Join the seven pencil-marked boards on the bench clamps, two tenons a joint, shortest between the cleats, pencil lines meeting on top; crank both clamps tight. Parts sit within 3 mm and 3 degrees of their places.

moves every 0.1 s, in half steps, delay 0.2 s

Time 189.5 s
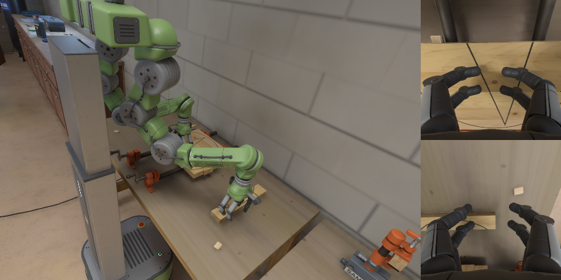C531 R545672404500600500423500436065t518459647i518541647m482541646r482460646e474625430 L482676517500600499440501580032t518524631i518476631m482476631r482524631e409635511

L506506617502504499500
L504508618502504499500
L504508618503504501500
L504506618503504501500
L506504617504504498500
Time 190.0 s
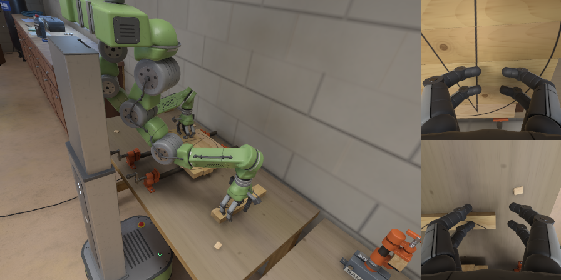C531 R545672404500600500423500436065t518459647i518541647m482541646r482460646e474625430 L484678548500600499443501582032t518524631i518476631m482476631r482524631e417634518

L504506618504504498500
L504506618502504499500
L506512617502504499500
L506518617502504499500
L506528613503504501500
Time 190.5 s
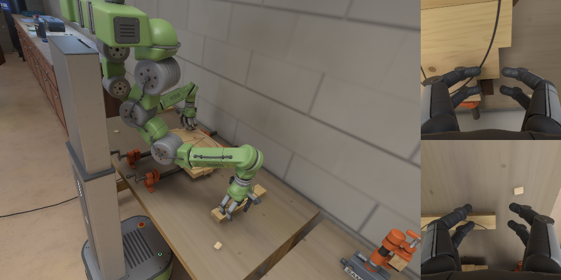C531 R545672404500600500423500436065t518459647i518541647m482541646r482460646e474625430 L486680578500600499446501584032t518524631i518476631m482476631r482524631e427630533

L505534611503504501500
L506536608502504499500
L505532602504504498500
L504526584
L504520559502502499500
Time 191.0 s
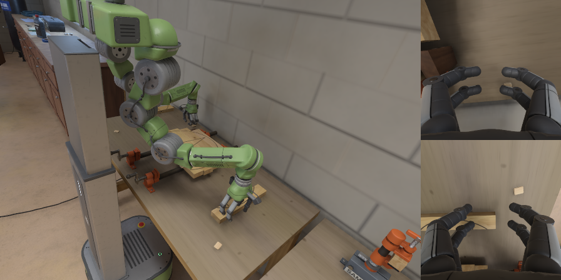C531 R545672404500600500423500436065t518459647i518541647m482541646r482460646e474625430 L487689607499600499449501586032t518524631i518476631m482476631r482524631e437620552

L503508530
L500500509
hold
hold
L499498498502500499500
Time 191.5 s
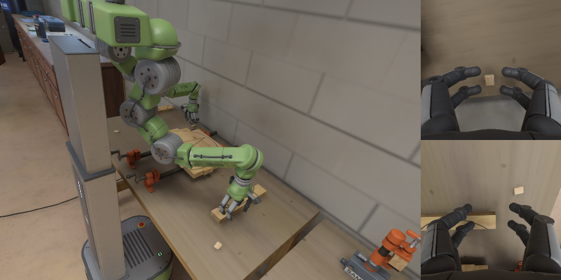C531 R545672404500600500423500436065t518459647i518541647m482541646r482460646e474625430 L488692618500600499450500587032t518524631i518476631m482476631r482524631e440614559

hold
hold
hold
hold
hold
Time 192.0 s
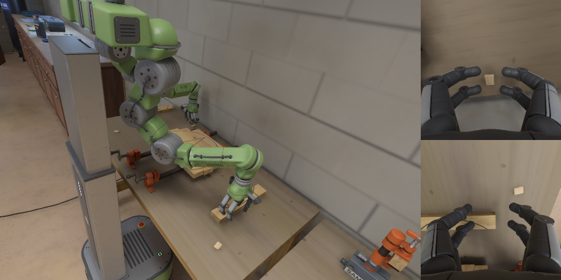C531 R545672404500600500423500436065t518459647i518541647m482541646r482460646e474625430 L488692618500600500450500587032t518524631i518476631m482476631r482524631e440614559

L498496496
hold
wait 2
L499514494500492500500
L500530491500484500500
L500536491500484500500
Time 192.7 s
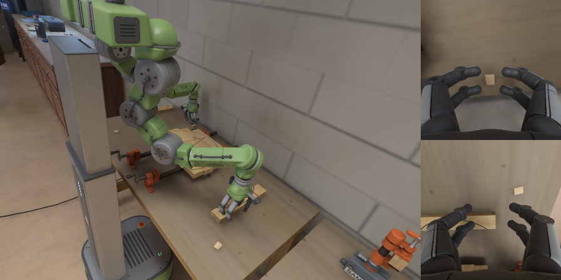C531 R545672404500600500423500436065t518459647i518541647m482541646r482460646e474625430 L488693617500600500448500586032t518524631i518476631m482476631r482524631e440614558

L499532494500488500500
L498526496
L496520497e502502504
L496510497e501506502
Le500504500
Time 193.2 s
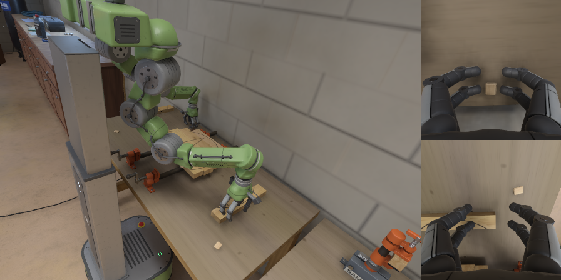C531 R545672404500600500423500436065t518459647i518541647m482541646r482460646e474626430 L488701616500600500441500581032t518524631i518476631m482476631r482524631e442613560

hold
hold
L499498498
hold
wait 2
L497498499500498500500t500495500i500505500m500505500r500495500
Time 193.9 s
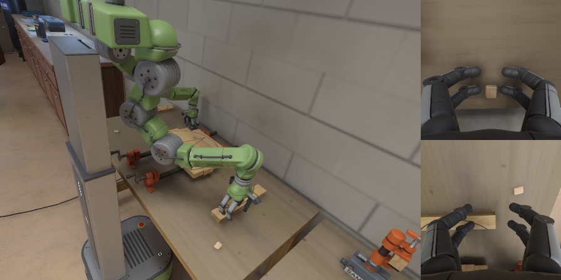C531 R545672404500600500423500436065t518459647i518541647m482541646r482460646e474626430 L488702616500600500441500581032t518524631i518476631m482476631r482524631e442614560

L498498501500496500500
L498498501500496500500t500495500i500505500m500505500r500495500
L500498500500496500500i500505500m500505500r500495500
Lt500498500i500505500m500505500r500495500
L499498498502496499500t500497500
Lt500496500m500501500r500499500
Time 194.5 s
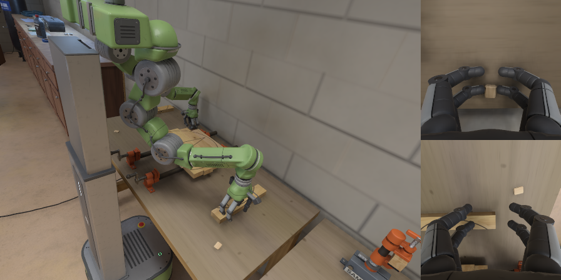C531 R545672404500600500423500436065t518459647i518541647m482541646r482460646e474626430 L489702616500600500439500579018t518518631i518484631m482484631r482516631e442613560

L496500497500496500500t500500499i500502499m500502499r500498499
Lt500499498i500505497m500506497r500494497
L499498498500496500500
L499492498r500493497
L499482498t500499499i500502499m500507496r500492496
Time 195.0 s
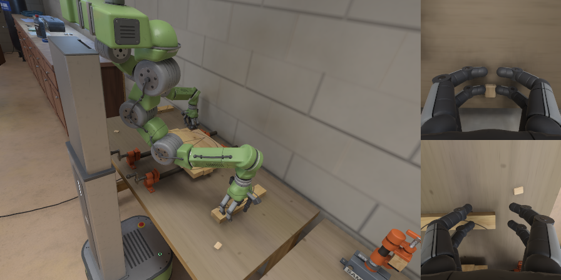C531 R545672404500600500423500436065t518459647i518541647m482541646r482460646e474626430 L488702616500600500436500577011t518516629i518489628m482484631r482516631e442613560

L497468499t500499499i500502499m500508496
L497456499t500498499i500503499m500509496r500491496
L497454499i500503499m500510495r500490495
L497460499t500498499i500503498r500489494
L499476498t500501503i500493504m500502500r500498500
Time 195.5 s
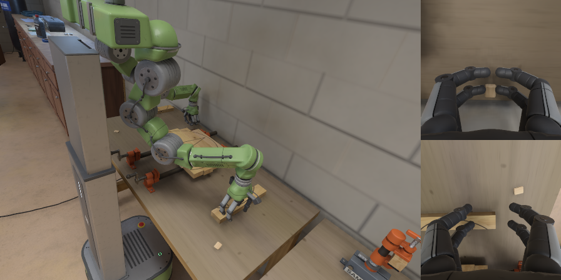C531 R544672404500600500423500436065t518459647i518541647m482541646r482460646e474626430 L488693616500600501436500577005t518513628i518493627m482484631r482516631e440616557

L499490498t500501503m500503500
hold
Lr500497499
Li500499500m500504499
Lr500496498 B500501500
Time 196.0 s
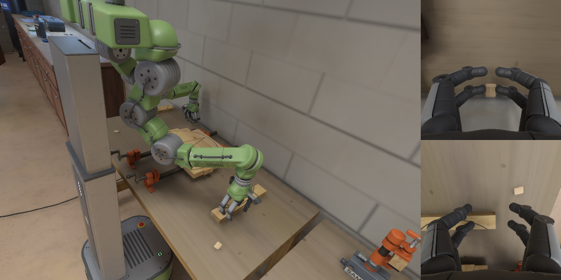C531 R545672404500600500423500436065t518459647i518541647m482541646r482460646e474626430 L489691616500600500436500577012t518514631i518486631m482484632r482516632e440616557

Lm500504498 B496508500
B488520501
L494498501499500498500m500505497r500495498 B480534501
Lr500495497 B475544502
L484498504 B472549502
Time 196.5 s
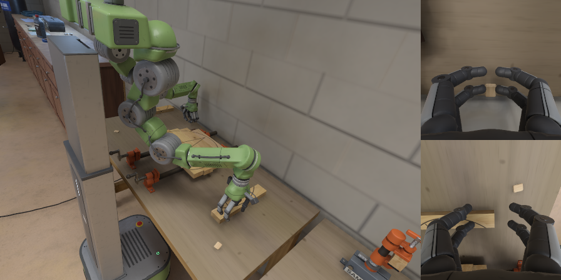C531 R539673406499600500423500436065t518459647i518541647m482541646r482460646e466626433 L482691618499600500436499576013t518514631i518486631m482484632r482516632e431616560

Lr500494497 B472548502
Lm500506497r500494497 B476541501
Lm500506496 B483530501
Lr500493497 B491516500
Lm500507496r500493496
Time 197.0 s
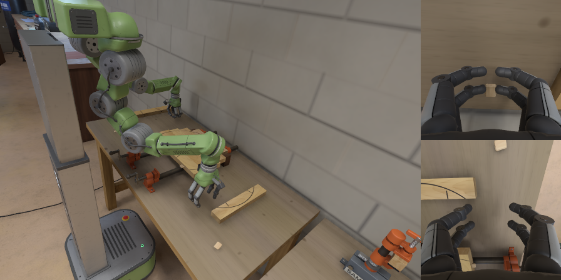C531 R511671418501600500424500436065t518459647i518541647m482541646r482460646e442626442 L454691629501600500435501576013t518514631i518486631m482484632r482516631e407616570

Lm500507496
Lr500492496
Lm500508496
hold
hold
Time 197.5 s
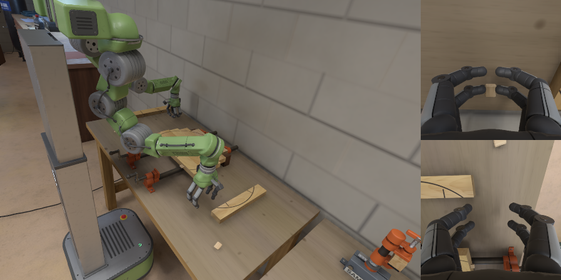C531 R513672417499600500424500436065t518459647i518541647m482541646r482460646e441626443 L456691629500600500435500576013t518514631i518486631m482484631r482516631e406616570

Lr500491496
Lm500509495r500491495
hold
Lr500490495
Lm500510495
